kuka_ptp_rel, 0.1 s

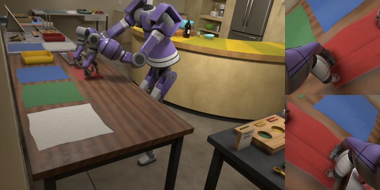R joints 67 18 -41 88 37 -104 38, 503 -86 908, -47 -1 -88, 88 2 -47, 33, tips 15 23 124, 24 71 125, 7 71 125, -10 40 66. L joints 60 13 -27 90 25 -110 29, 500 112 908, -47 -1 -88, -88 -1 47, 33, tips 15 -23 125, 23 -71 125, 7 -71 126, -10 -40 66. Torso joints 471. Base. Camera 953 1445 1409, -48 -77 -41, -86 50 8

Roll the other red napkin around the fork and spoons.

R: PTP_REL {A1 0.28, A2 0.50, A3 -0.05, A4 1.26, A5 0.25, A6 0.49, A7 -1.46}
R: GRIP(33.4)
L: PTP_REL {A1 0.25, A2 0.49, A3 -0.17, A4 1.23, A5 0.49, A6 0.40, A7 -1.53}
L: GRIP(32.7)
